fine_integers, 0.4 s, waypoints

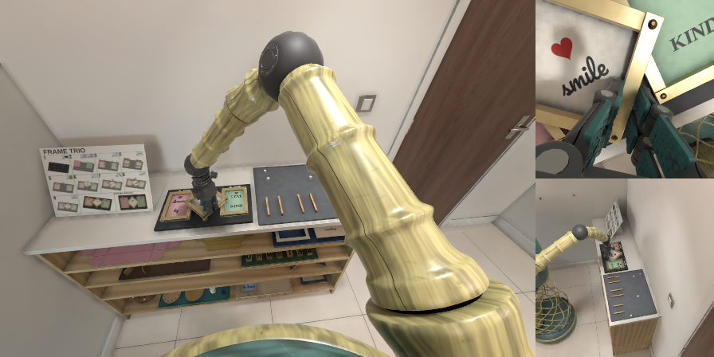R 752 143 60, 2 -3 -100, -73 -69 0, 15. Base. Head -9 40. Camera 133 -12 721, 75 -11 -65, -15 -99 0
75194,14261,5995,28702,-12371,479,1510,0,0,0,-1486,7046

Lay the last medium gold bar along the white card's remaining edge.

75339,14171,5522,28803,-12414,-13,27,-1,1,5,-1473,7044
